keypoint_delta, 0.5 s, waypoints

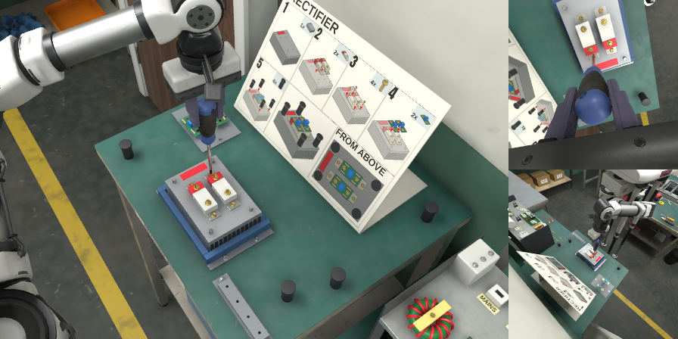R -80 664 612, -1 100 0, -88 -1 -47, 33. Base. Camera 906, 0 80 60, 100 0 0

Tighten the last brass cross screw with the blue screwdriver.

R503499505448500518552501481 B500500500
